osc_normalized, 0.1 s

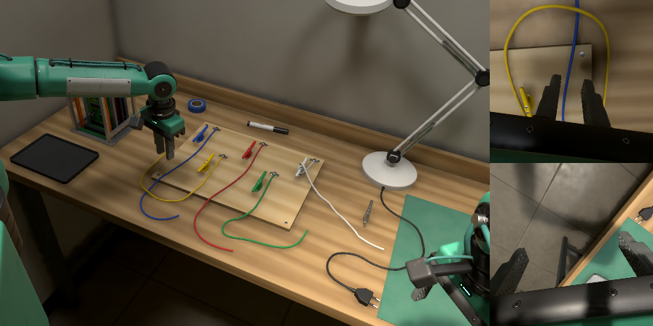R 633 -9 1069, 0 0 -100, 3 100 0, 110. L 391 691 889, 1 0 -100, -51 86 0, 25. Camera 256 -170 1581, 30 71 -64, 94 -34 6

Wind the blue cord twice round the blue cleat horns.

[0.002, 0.002, -0.001, 0.000, 0.000, 0.000, -1.00, 0.004, -0.001, -0.091, 0.000, 0.000, 0.000, 0.54]
